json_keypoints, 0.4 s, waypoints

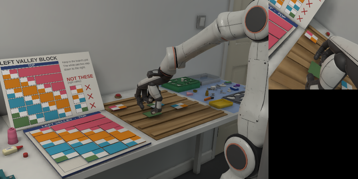R 576 -67 41, -1 0 -100, 100 -4 -1, 33, tips 22 28 161, 22 105 162, 9 61 105, -14 57 94, -31 56 85. Base. Camera -243 666 479, 75 -60 -30, -62 -78 2
{"arm": {"points": [577.0, -66.9, 160.7, 549.3, -65.5, 40.9, 602.6, -67.7, 40.4], "thumb": [21.6, 28.5, 160.5], "index": [21.9, 104.8, 162.2], "middle": [9.1, 61.4, 105.1], "ring": [-13.9, 56.9, 94.1], "little": [-30.6, 55.7, 85.1]}, "base": [0.0, 0.0, 0.000]}

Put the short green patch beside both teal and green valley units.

{"arm": {"points": [587.0, -105.5, 155.9, 558.3, -105.1, 36.3, 612.2, -107.4, 35.5], "thumb": [21.1, 28.2, 160.6], "index": [21.6, 104.8, 162.1], "middle": [9.1, 61.7, 104.4], "ring": [-13.9, 56.9, 93.8], "little": [-30.3, 55.8, 85.1]}, "base": [-0.1, 0.0, 0.000]}
